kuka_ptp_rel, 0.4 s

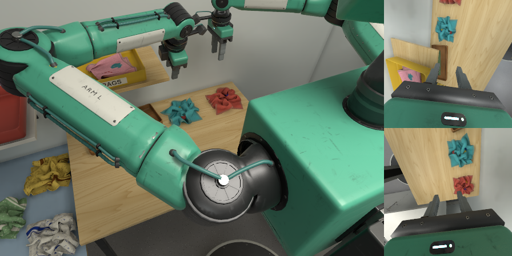R joints 98 21 -96 80 97 -88 -32, 667 -70 389, 1 0 -100, 100 0 1, 46. L joints 110 38 -104 112 84 -77 -15, 594 142 418, 34 0 -94, -94 0 -34, 42. Torso joints 895. Base. Camera -93 360 921, 62 -26 -74, -39 -92 1

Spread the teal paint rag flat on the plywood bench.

R: PTP_REL {A1 -0.14, A2 0.01, A3 -0.12, A4 0.02, A5 -0.10, A6 0.19, A7 0.00}
L: PTP_REL {A1 -0.17, A2 -0.02, A3 -0.29, A4 0.09, A5 -0.31, A6 0.30, A7 0.17}
SET_torso({t1 -36.7})
